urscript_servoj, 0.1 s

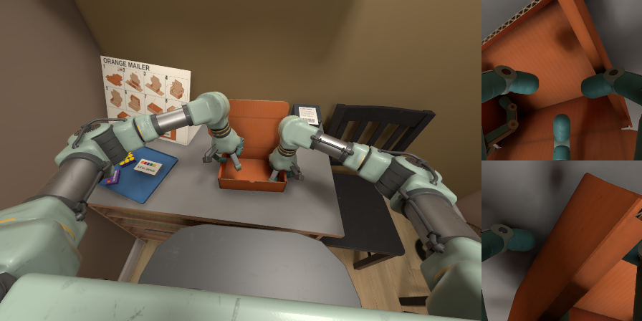R joints 62 24 -77 89 99 -106 4, 509 -99 6, 0 5 -100, -1 100 5, 41, tips 0 -36 136, 22 11 131, -22 11 131. L joints 68 27 -76 95 107 -102 7, 509 69 76, 2 -20 -98, -1 98 -20, 45, tips 0 28 130, 28 -16 133, -27 -16 133. Torso joints 406. Base. Head 5 52. Camera 98 6 614, 61 5 -79, 9 -100 0
servoj([1.0858, 0.4263, -1.3453, 1.5466, 1.7353, -1.8434, 0.0727]) # right
rq_move(182) # right
set_thumb([0.000, -0.036, 0.136]) # right
set_index([0.022, 0.011, 0.131]) # right
set_middle([-0.022, 0.011, 0.131]) # right
servoj([1.1905, 0.4696, -1.3198, 1.6543, 1.8625, -1.7748, 0.1149]) # left
rq_move(174) # left
set_thumb([0.000, 0.028, 0.130]) # left
set_index([0.028, -0.016, 0.133]) # left
set_middle([-0.027, -0.016, 0.133]) # left
set_torso([0.406])
set_base([0.000, 0.000, 0.0000])
set_head([0.0880, 0.9077])

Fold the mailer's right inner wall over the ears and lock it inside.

servoj([1.0999, 0.4197, -1.3546, 1.5459, 1.7471, -1.8602, 0.0902]) # right
rq_move(167) # right
set_thumb([0.000, -0.034, 0.134]) # right
set_index([0.027, 0.015, 0.132]) # right
set_middle([-0.027, 0.016, 0.132]) # right
servoj([1.1518, 0.4790, -1.3017, 1.6437, 1.8425, -1.7414, 0.0707]) # left
rq_move(165) # left
set_thumb([0.000, 0.035, 0.135]) # left
set_middle([-0.028, -0.015, 0.133]) # left
set_head([0.0899, 0.9073])
